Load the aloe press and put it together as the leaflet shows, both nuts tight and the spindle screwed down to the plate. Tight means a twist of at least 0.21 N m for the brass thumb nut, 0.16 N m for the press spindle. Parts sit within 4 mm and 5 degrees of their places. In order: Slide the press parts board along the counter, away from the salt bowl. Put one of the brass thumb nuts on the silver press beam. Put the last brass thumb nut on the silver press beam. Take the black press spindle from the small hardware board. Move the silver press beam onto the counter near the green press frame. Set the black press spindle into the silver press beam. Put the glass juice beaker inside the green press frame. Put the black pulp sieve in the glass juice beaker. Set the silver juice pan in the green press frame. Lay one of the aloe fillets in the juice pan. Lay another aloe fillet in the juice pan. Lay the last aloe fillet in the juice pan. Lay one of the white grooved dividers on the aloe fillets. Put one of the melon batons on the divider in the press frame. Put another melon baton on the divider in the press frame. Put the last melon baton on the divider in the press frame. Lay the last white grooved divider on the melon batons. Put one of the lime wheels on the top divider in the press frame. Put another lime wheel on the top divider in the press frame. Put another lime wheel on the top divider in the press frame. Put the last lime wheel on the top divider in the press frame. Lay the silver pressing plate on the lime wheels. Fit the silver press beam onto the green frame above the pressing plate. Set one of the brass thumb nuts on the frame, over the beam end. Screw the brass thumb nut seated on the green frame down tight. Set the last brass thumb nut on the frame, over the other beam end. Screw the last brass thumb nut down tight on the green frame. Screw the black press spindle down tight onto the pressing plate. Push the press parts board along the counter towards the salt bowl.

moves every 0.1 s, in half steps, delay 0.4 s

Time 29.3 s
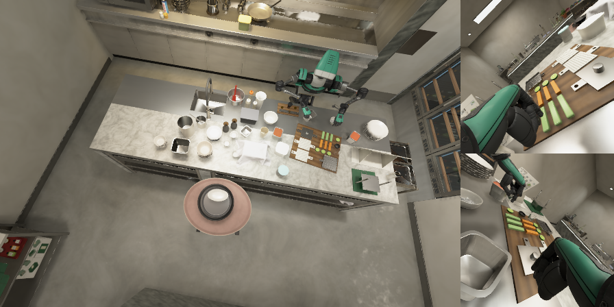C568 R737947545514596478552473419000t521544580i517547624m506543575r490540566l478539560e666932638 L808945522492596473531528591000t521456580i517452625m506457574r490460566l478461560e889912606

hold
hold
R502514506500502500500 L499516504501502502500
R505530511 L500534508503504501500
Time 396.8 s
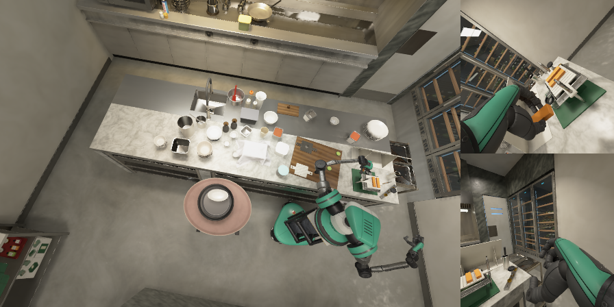C568 R886900244514555583586452517027t517518607i516576608m506544574r490540566l478539560e799941177 L839914388521597515405516526020t515472624i524438626m506437625r490457556l478458551e728905389

L577510430502494499500
L569528436
L546558459
L521578481501498497500
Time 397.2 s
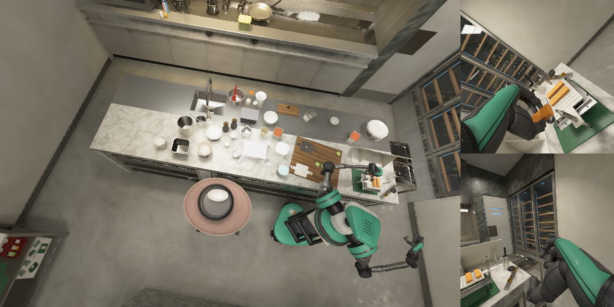C568 R886900244514555583586452517027t517518607i516576608m506544574r490540566l478539560e799942177 L855912373520597516404516522020t515472624i524438626m506437625r490457556l478458551e746905385

L503590498
L498584501
L498568501
L499548498t500488497
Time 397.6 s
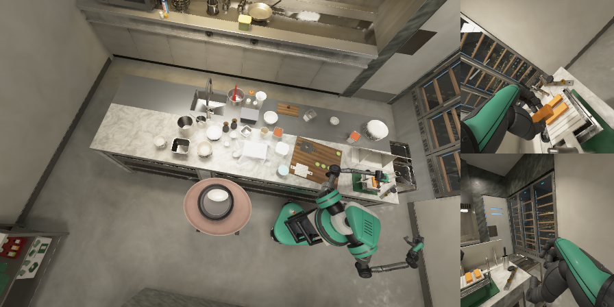C568 R886900244514555583586452517027t517518607i516576608m506544574r490540566l478539560e799942177 L867917362520597517403516520020t515472624i524438626m506437625r490457556l478458551e758906378

L499524498
hold
L498500501
hold
